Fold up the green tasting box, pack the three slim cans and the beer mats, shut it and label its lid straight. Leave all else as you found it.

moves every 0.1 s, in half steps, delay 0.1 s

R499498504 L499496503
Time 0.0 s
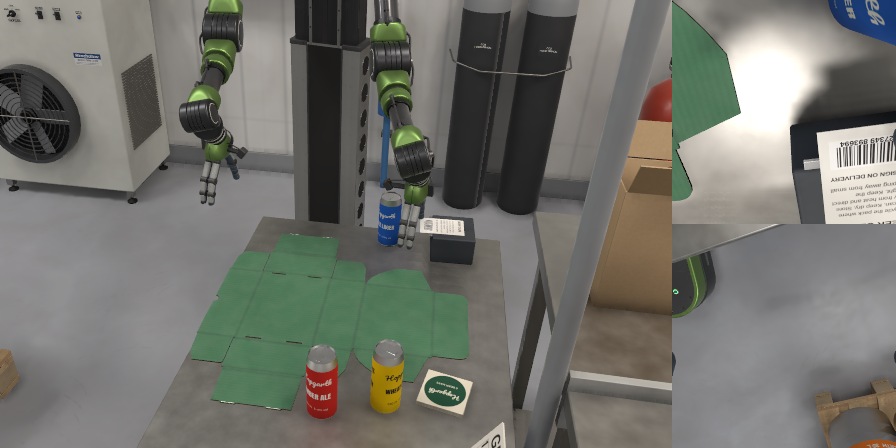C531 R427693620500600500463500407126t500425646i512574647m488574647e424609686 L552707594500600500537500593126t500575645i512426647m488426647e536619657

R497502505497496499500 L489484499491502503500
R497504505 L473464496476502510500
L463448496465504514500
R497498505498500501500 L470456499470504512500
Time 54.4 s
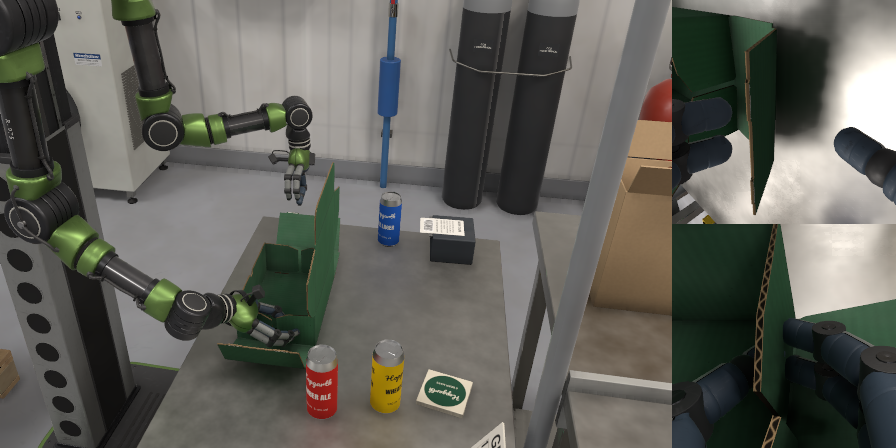C531 R478723511586551504500508400000t500492645i512507646m488505644e360651514 L476704621494576436517564575055t500536634i512464635m488464635e393651621

L497528492496500501500
L496556489494500502500
L493578485492500501500
L495578485490500501500
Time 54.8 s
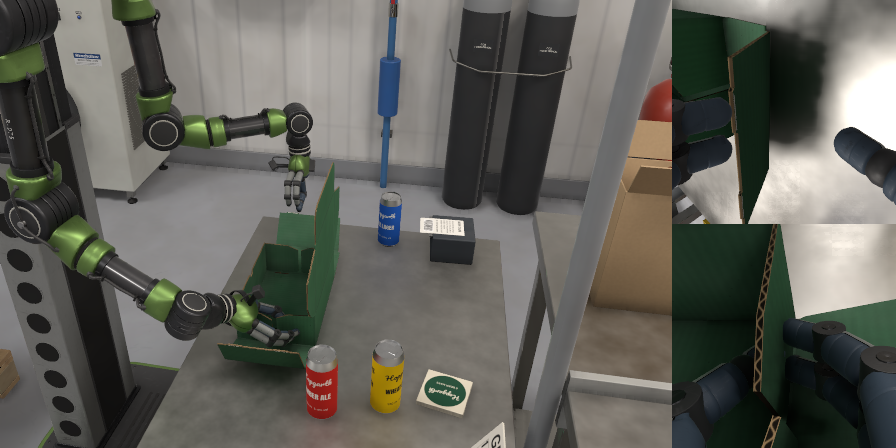C531 R478723511586551504500508400000t500492645i512507646m488505644e360651514 L475710620494575434517566573055t500536634i512464635m488464635e393651621

L492560471488500502500
L492534452488500502500
L489510434488500502500
L487496422486500503500
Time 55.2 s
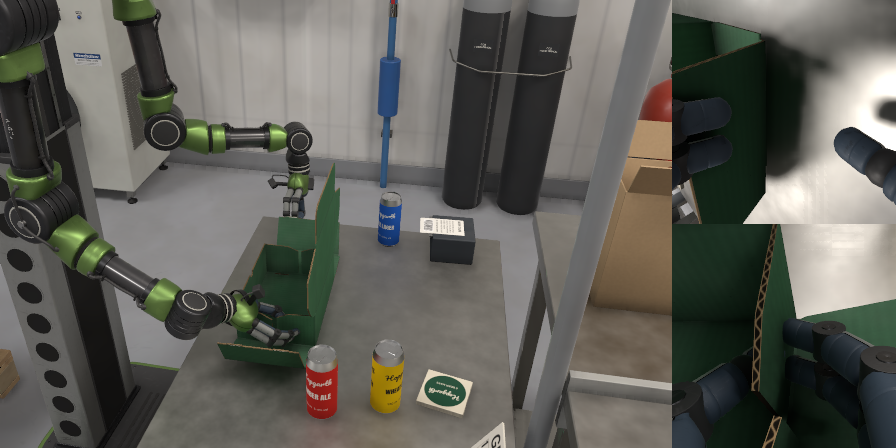C531 R478723511586551504500508400000t500492645i512507646m488505644e360651514 L474720614493569428516572568055t500536634i512464635m488464635e394651621

L485490417484500503500i500501500
L485486417484500501500
L485484418484500501500
L485482418485502501500
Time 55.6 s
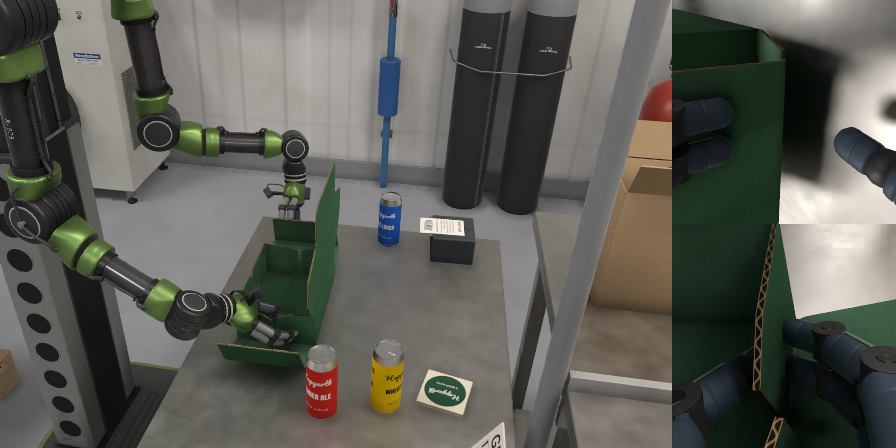C531 R478723511586551504499508400000t500492645i512506646m488506644e360651514 L471718598492561422515579560054t500536634i512466635m488464635e390651620

L486478420488502502500
L486474420490500501500
L488472420i500498501
L486476420498500501500
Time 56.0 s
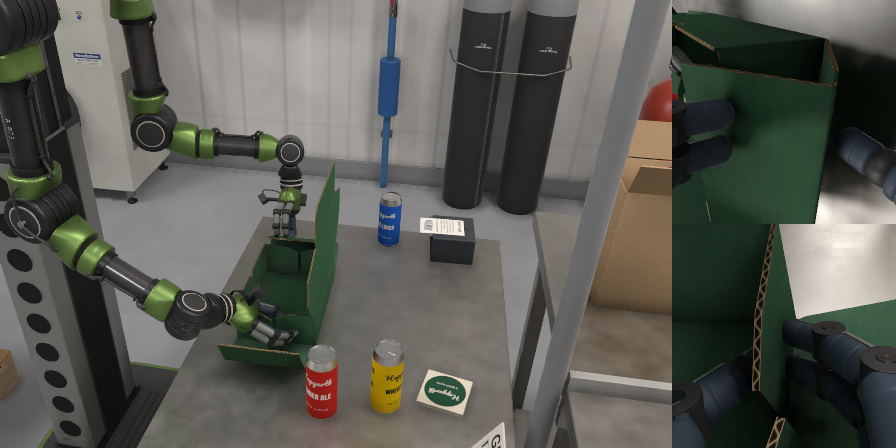C531 R478723511586551504500508400000t500492645i512506646m488506644e360651514 L469714586491556418515582555054t500536634i512466635m488464635e388651620

L487484422506500500500i500498501
L487492429518500498500
L492502444540498493500
L494508458560496491500i500502500
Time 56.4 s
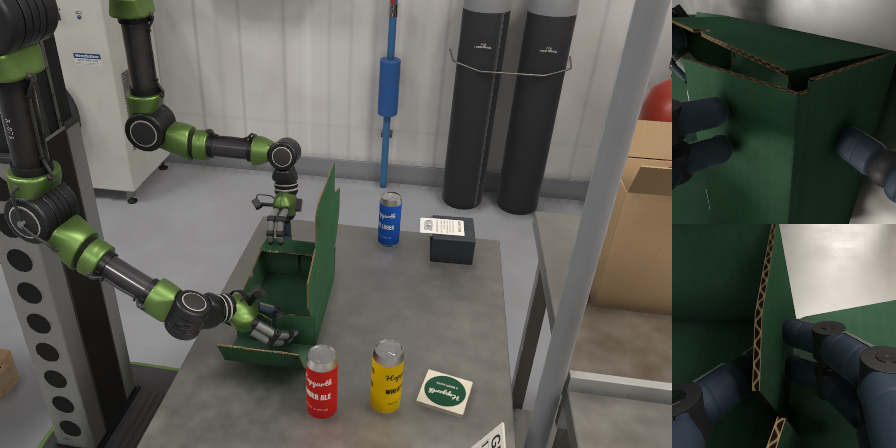C531 R478723511586551504500508400000t500492645i512506646m488506644e360651514 L467711573491562422515578560057t500537634i512462636m488464635e386651620

L497512472572494489500t500499501
L498516475576494487500
L499518479576494487500i500502500
L501518483574496488500i500501500m500504495
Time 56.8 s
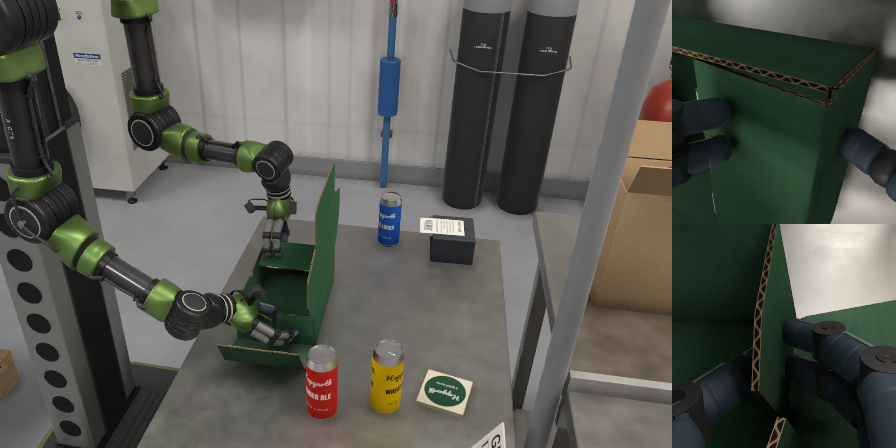C531 R478723511586551504500508400000t500492645i512506646m488506644e360651514 L467714570500592460517539590058t500539634i512464636m488464635e390651619

L501516489556498498500t500492498i500504499m500504499
L501516497535500509500
L499518503521500518500
L499520504516500522500t500492499i500503500m500501501
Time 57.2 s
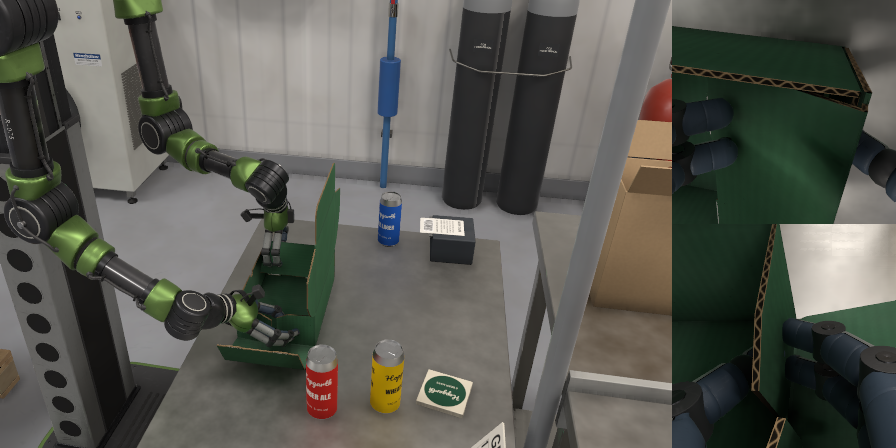C531 R478723511586551504500508400000t500492645i512506646m488505644e360651514 L467717570498599486516514598053t500537633i512466635m488468634e398651613

L497522505515500525500t500493499i500503500m500502500
L496524506515500527500m500503500
L496522506513502527500t500493498i500503499m500504499
L496518506511502528500i500503498m500504498
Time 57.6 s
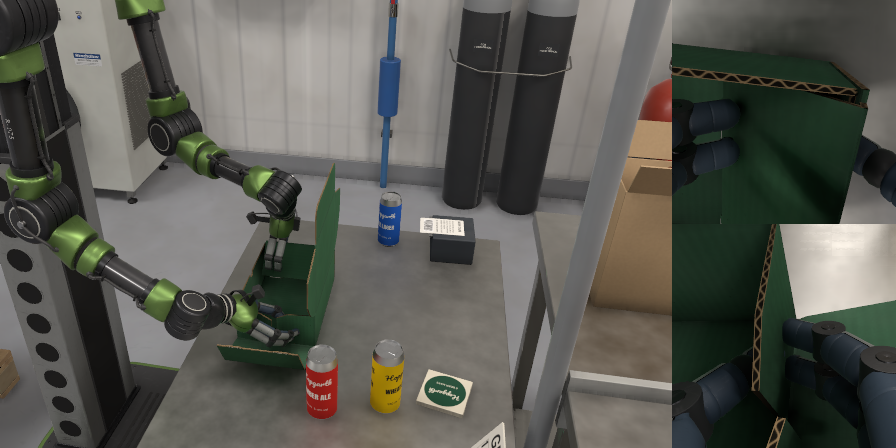C531 R478723511586551504499508400000t500492645i512506646m488505644e360651514 L466720571485599494515508599047t500533633i512469635m488469634e404650609

L496516508509502528500t500494498i500503498m500504498
L494514508509502528500t500494498i500503498m500504498
L494514508509502528500t500493495i500504496m500505496
L496514508510500524500t500488494i500510495m500511495
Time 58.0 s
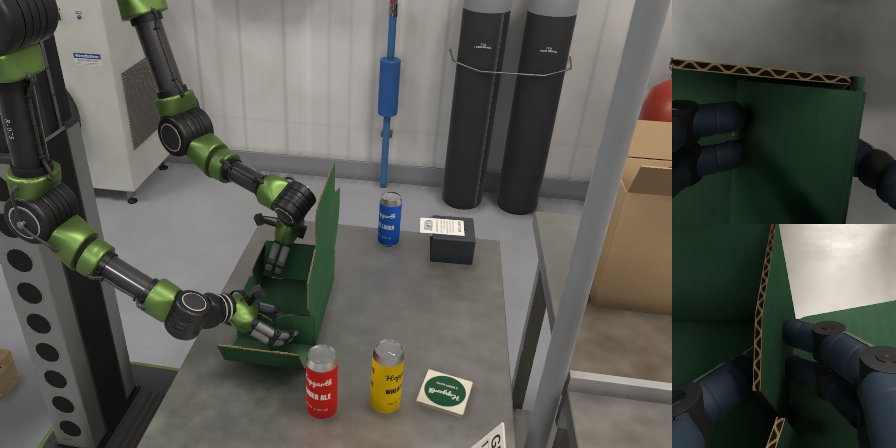C531 R478723511586551504500508400000t500492645i512506646m488506644e360651514 L465723572469595501515504599039t500529631i512472632m488472631e411647603

L496514508509500520500
L498512507506500517500
L499510509504502511500t500492498i500504499m500508498
L499510511504502505500i500504499m500509498
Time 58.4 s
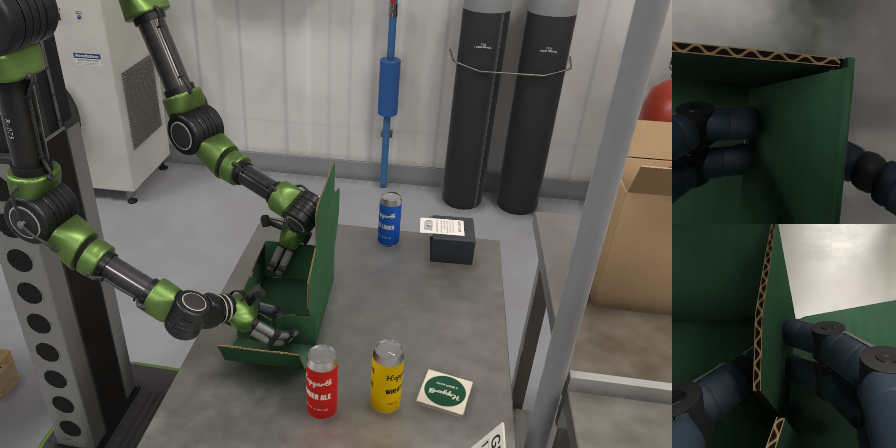C531 R478723511586551504500508400000t500492645i512506646m488506644e360651514 L465724574458591505515501599026t500523627i512481628m488477628e418644599

L501512515t500493499i500505499m500509499
L501512515503502497500t500493499i500506498m500510498
L500510513503502497500t500494499i500507497m500510498
L501510508506502498500t500494499i500509496m500510497
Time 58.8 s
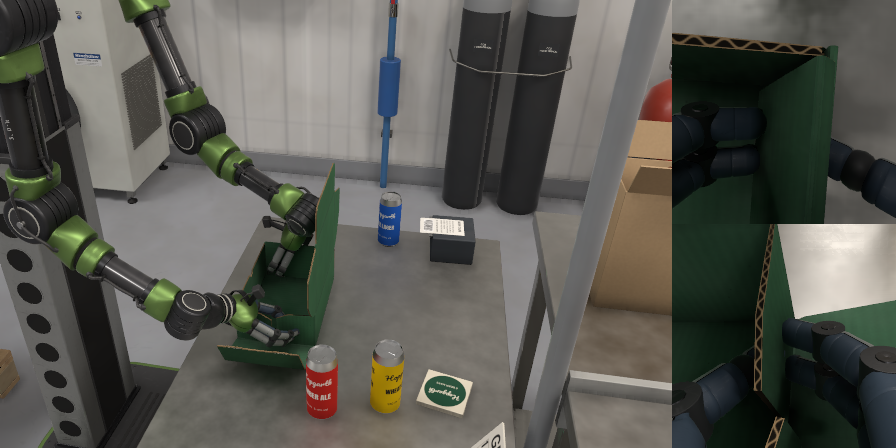C531 R478723511586551503499508400000t500492645i512506646m488506644e360651514 L465726575458591508517499599016t500516626i512484627m488482628e419644599

L499510504t500494499i500509496m500510497
L499510504506502500500t500494499i500510496m500510497
Lt500493499i500510496m500509498
L501510502t500492498m500508498
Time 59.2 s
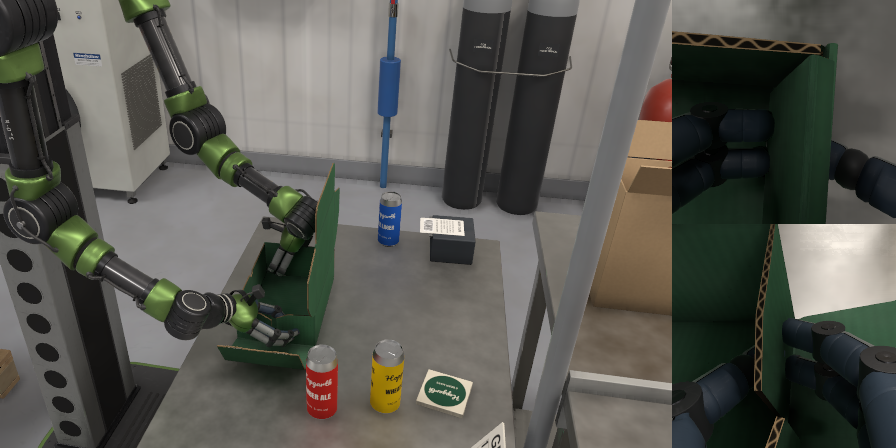C531 R478723511586551503499508400000t500492645i512506646m488506644e360651514 L465727576459590511518497598010t500514626i512488626m488487627e420643598

L501510502502500499500t500492498i500510495m500508498
L501510502502500499500t500491497i500511495m500508498
Lt500490497i500511494m500508498
L500508500i500511494m500507498
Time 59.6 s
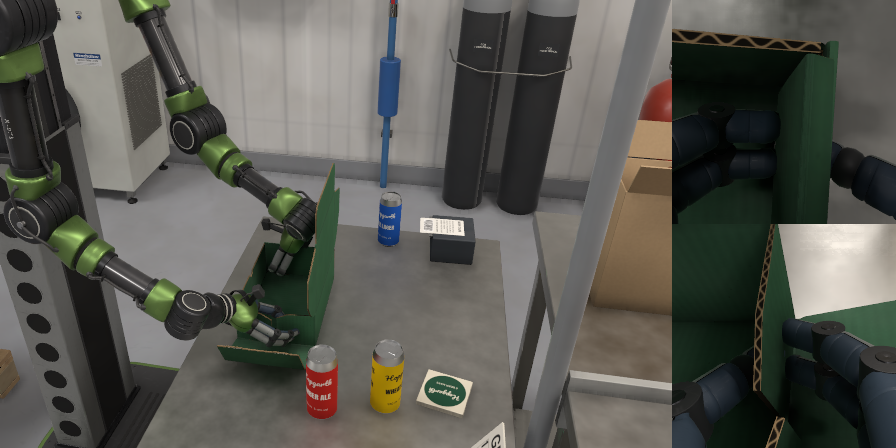C531 R478723511586551504499508400000t500492645i512506646m488506644e360651514 L465727576459591512518495598005t500512627i512490626m488491627e420643598

Lt500489496i500512493m500508497
hold
Lt500488495i500513492m500509497
hold
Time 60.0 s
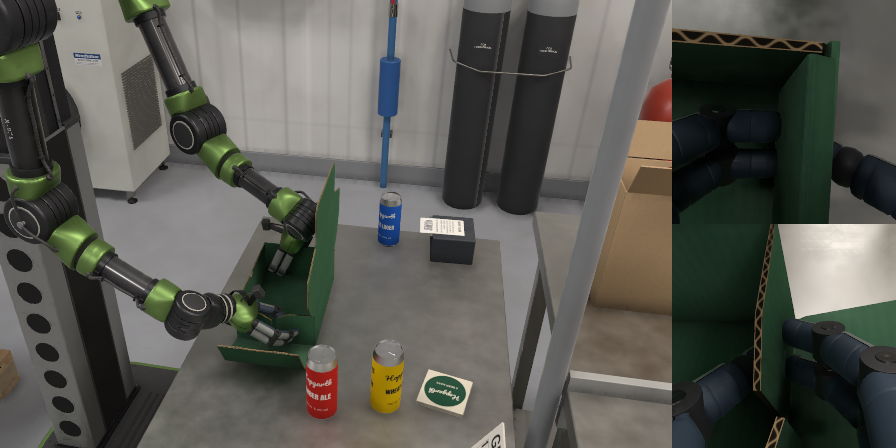C531 R478723511586551504499508400000t500492645i512506646m488506644e360651514 L465727576459591512518495598004t500512628i512491626m488491628e421643597

hold
L499516503t500490497i500512492m500507498
L499524503t500492498i500511493m500505499
L499530503t500489493i500505500m500505498
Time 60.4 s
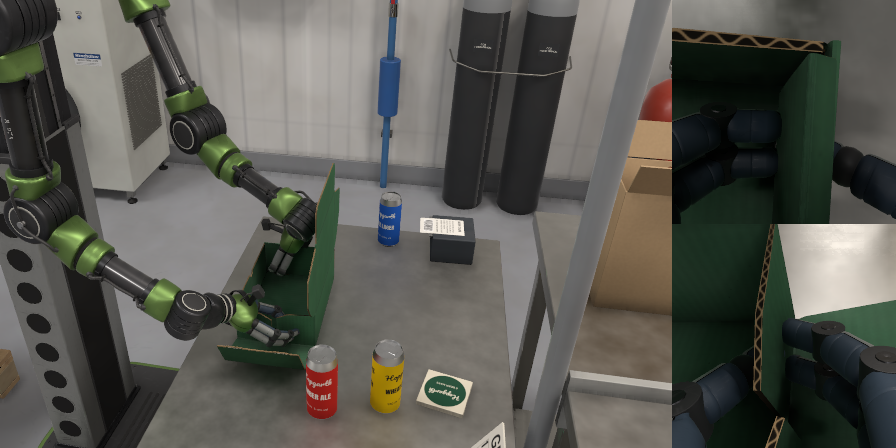C531 R478723511586551504499508400000t500492645i512506646m488506644e360651514 L465727576459591512518495598004t500513628i512491626m488491628e421643597

L499532503t500489493i500504501m500504498
L497536505t500490493i500503501
L497540503t500491494i500503500m500503498
L495538504500500506500t500491495
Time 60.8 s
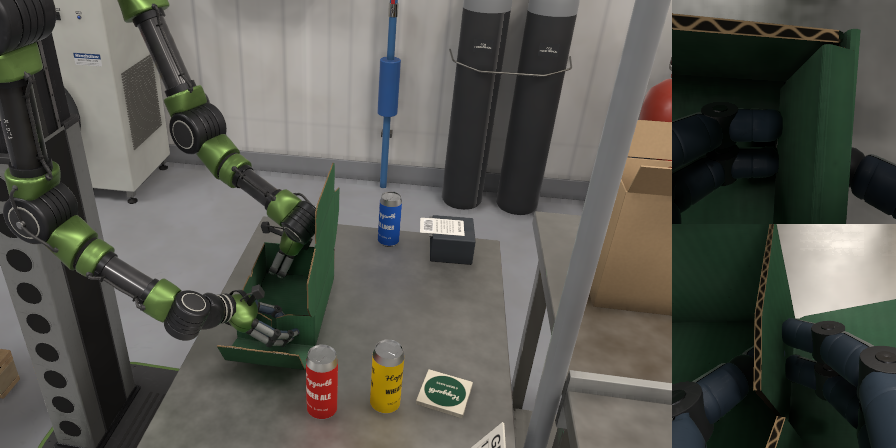C531 R478723511586551504499509400000t500492645i512506646m488506645e361651514 L466729576463592513519493598005t500513628i512492627m488492628e421642596

R495516504 Lm500503499
L494530506i500502500
Lm500502500
hold
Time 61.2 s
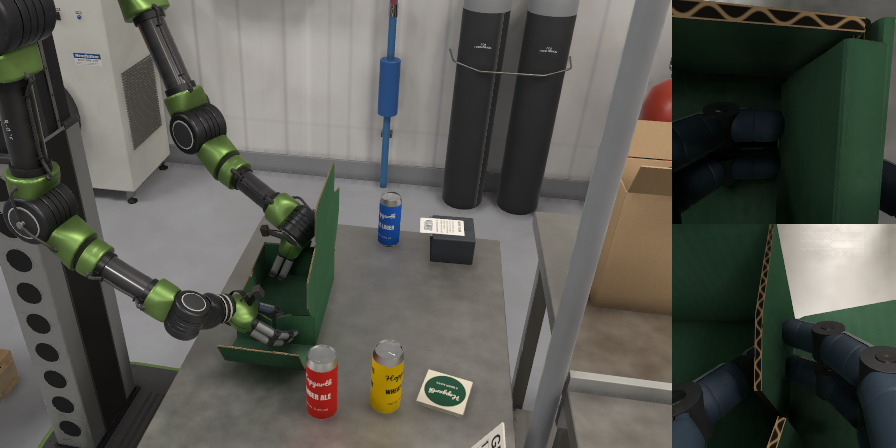C531 R478723511586551503499508400000t500492645i512506646m488506645e360651514 L466730576464592515520491598005t500514628i512492628m488492628e421642596

L494524506t500489495i500503499m500503499
L494516506t500486492i500505497m500505497
L494504506
L494494506m500506497
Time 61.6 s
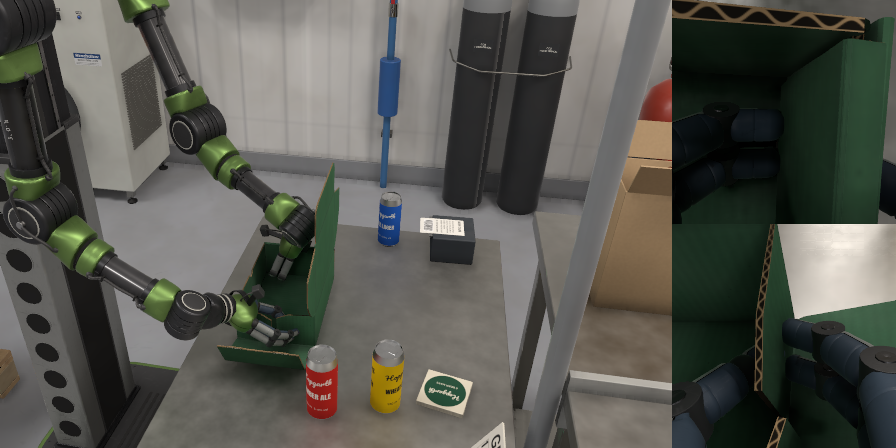C531 R478723511586551503500507400000t500492645i512506646m488506645e360651514 L466730576464592516520491598005t500514628i512492628m488492628e421642596

L494484506494496513500
L495484504489494510500i500506497
L499488503486492509500
L501502504486492509500i500506496
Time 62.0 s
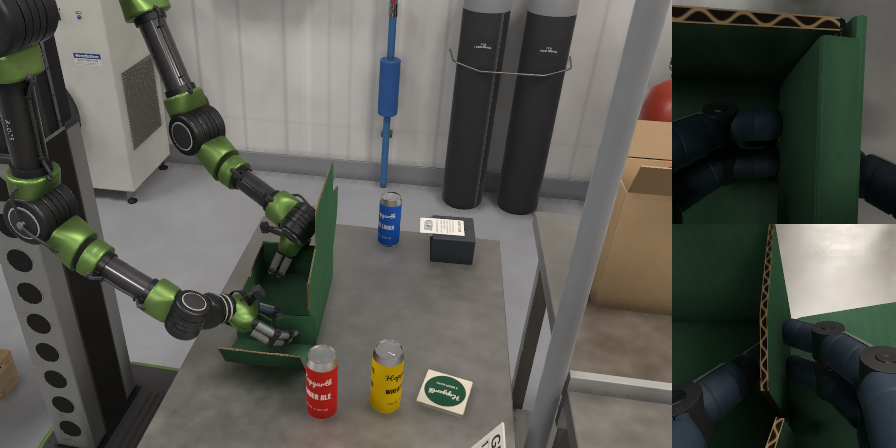C531 R478723510586551504500507400000t500492645i512506646m488506645e360651514 L465728576461591513519494598005t500514629i512492628m488493628e419644598

L501514504t500485490
L501522504
L501526504m500505497
L501536504i500505497
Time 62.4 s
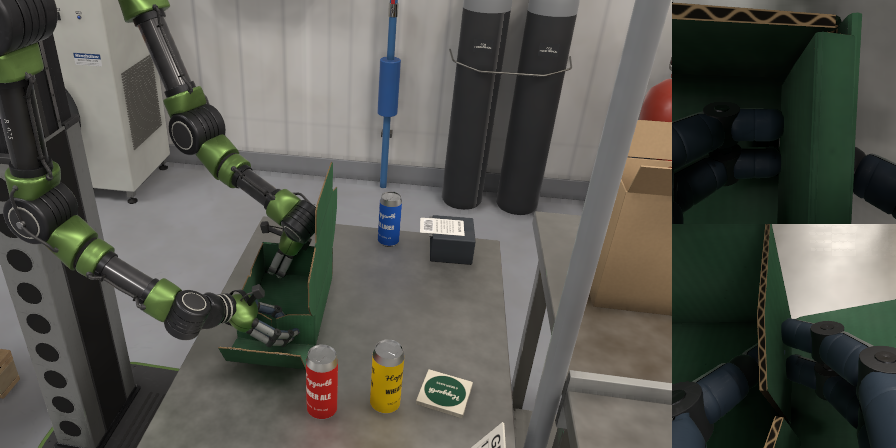C531 R478723511586551503499508400000t500492645i512506646m488506645e360651514 L465729576461592511519496598005t500514629i512492628m488493628e420643598

Rt500525485m500482492 L501542504
L500542506
Lt500485491
hold
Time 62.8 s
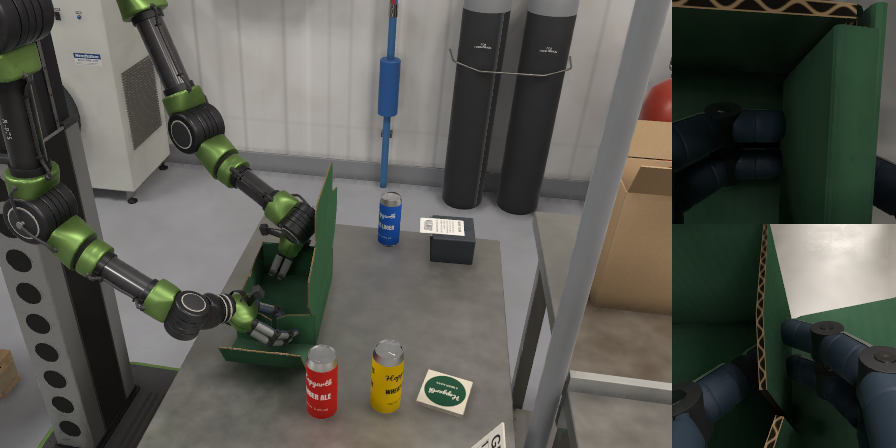C531 R478723511586551504499509400000t500492645i512506646m488506645e361651514 L466730576464592512519494598005t500515629i512493627m488493627e421643597

hold
hold
R495514504t500513493i500490495m500491496 L498528507t500492496i500502499m500502499
R496512501t500499500i500499500m500499500 L498524507t500500499i500501500m500501500
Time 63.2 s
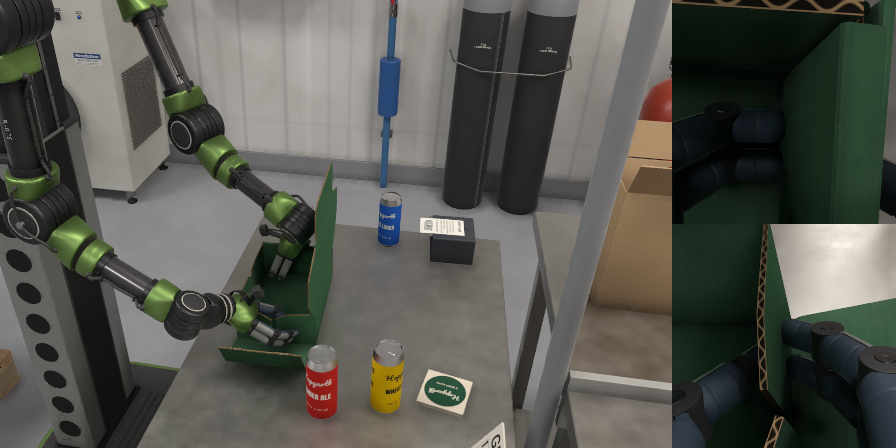C531 R478723511586551503499508400000t500492645i512506646m488506645e361651514 L466730576465593513519494598005t500515629i512493627m488493627e420643597

R496510501t500499500i500501500m500501500 Lt500501500i500498500m500498500
R498508501t500498500i500503500m500503500 L496522508t500502500i500497500m500497500
R498506501t500498500i500504500m500504500 L497516509494496515500t500502499i500495500m500495500
R496500501499498490500t500493500i500510500m500509501 L496508512496496514500t500505499i500490501m500487502
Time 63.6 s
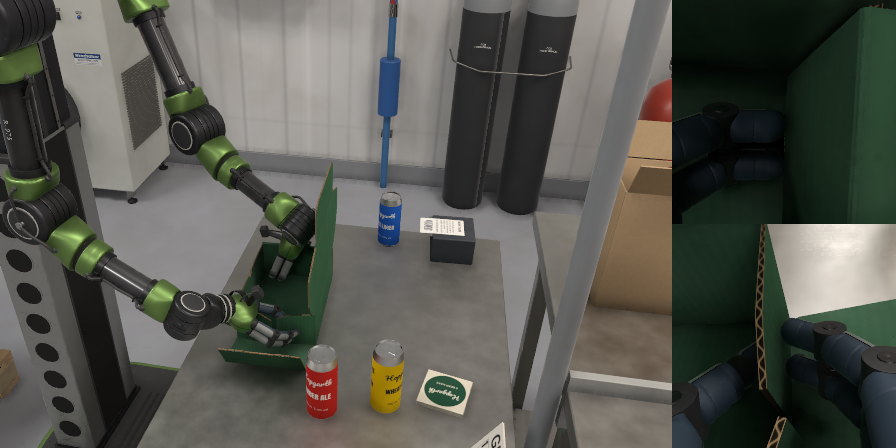C531 R478722510587550503498509400002t500489646i512508646m488508645e360651514 L466731575464593512519495598010t500519629i512491627m488493626e420643597

R484476503497502505500t500489500i500513500m500513501 L496502512500498513500t500506500i500490503m500484504
R471446508497506522500t500491500m500510501 L497498511501498510500t500506500i500491503m500483504
R460414513497510535500 Lt500500501m500485505
R454400520496512539500 Li500497501m500486505
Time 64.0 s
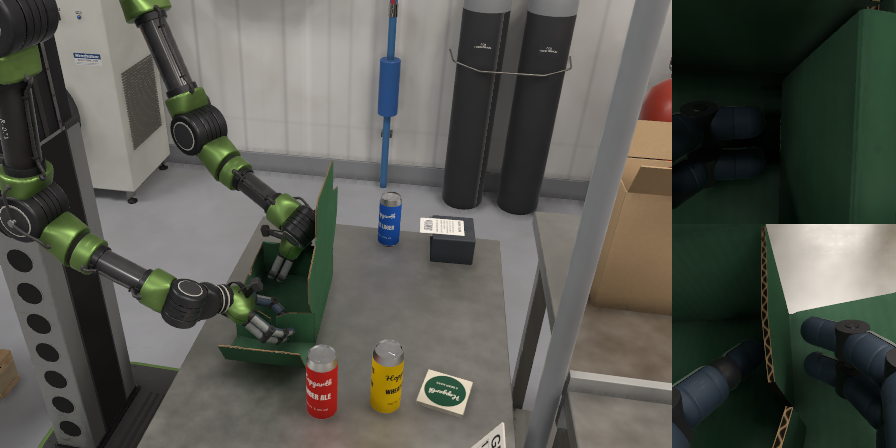C531 R475717511582558500495507400023t500479646i512519646m488520646e355651515 L466730576462591514519493598027t500525629i512481630m488482627e421643596

R451390529496512539500 Li500498501m500487506
R449384536497510537500 L497504503
R449384538496508533500 Lm500490506
R453394537497508528500 Lm500490506
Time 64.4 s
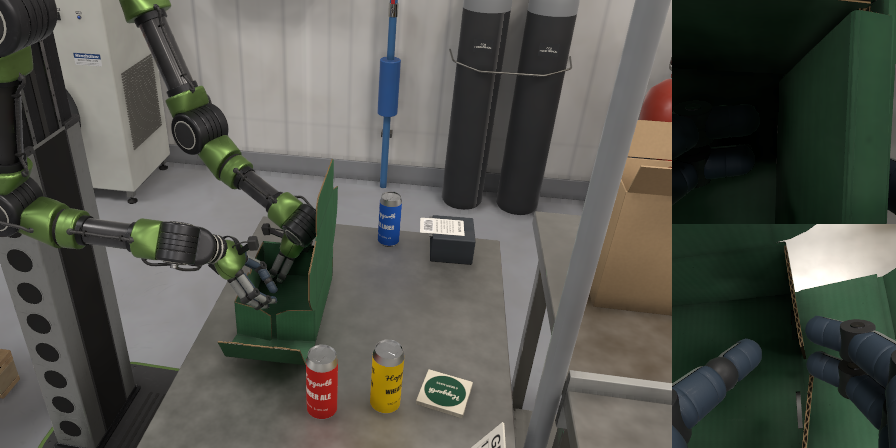C531 R465695517564577493487502401026t500478646i512521646m488520646e342648515 L466730576460591514519493598028t500523630i512479631m488478629e422642596

R466430526498506520500
R484466514 Lm500491506
Lm500491506
Lm500491507
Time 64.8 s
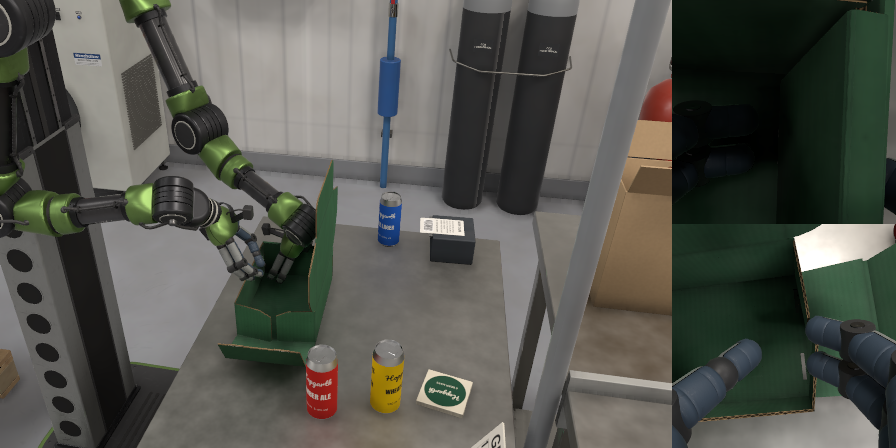C531 R460686520556582491484500401026t500478646i512521646m488520646e340647513 L466730576460591514519494598028t500523630i512479631m488478630e422642596

hold
Lm500491506
Lm500491506
R499500504
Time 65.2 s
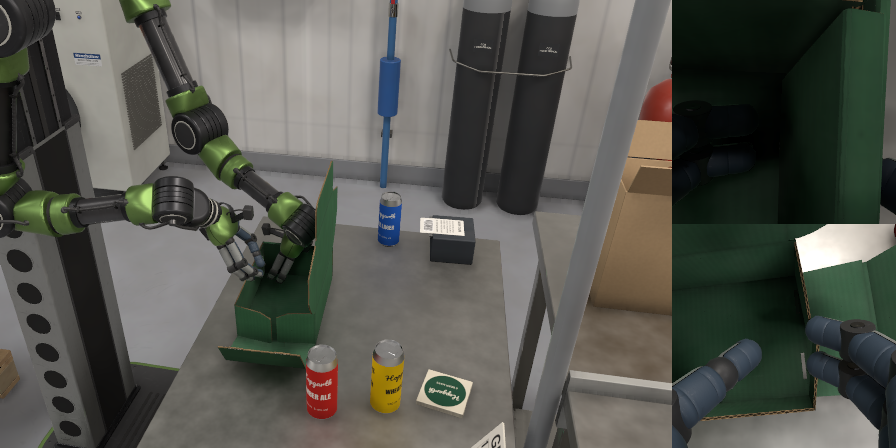C531 R460687519556582491484500401026t500478646i512521646m488520646e340647513 L466730576460591514519494598027t500523630i512479631m488478630e422642596

hold
hold
hold
Rm500501500
